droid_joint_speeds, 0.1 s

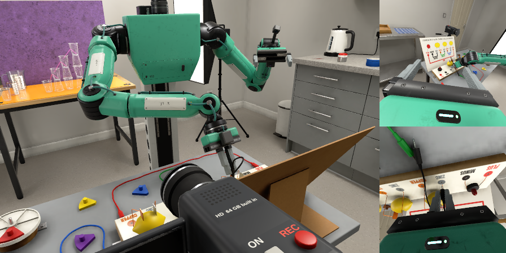R joints 65 13 -82 82 35 -71 63, 707 41 76, 56 11 -82, -18 98 1, 11. L joints -13 46 29 142 -109 49 -4, 475 324 338, 85 -49 -18, -50 -86 -2, 110. Torso joints 614. Camera 1319 -284 507, -88 28 -38, 32 95 -3

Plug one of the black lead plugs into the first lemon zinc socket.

[-0.03, -0.02, -0.04, -0.02, -0.14, 0.04, 0.05, 1.00, 0.00, 0.00, 0.00, 0.00, 0.00, 0.00, 0.00, 0.00, 0.000]
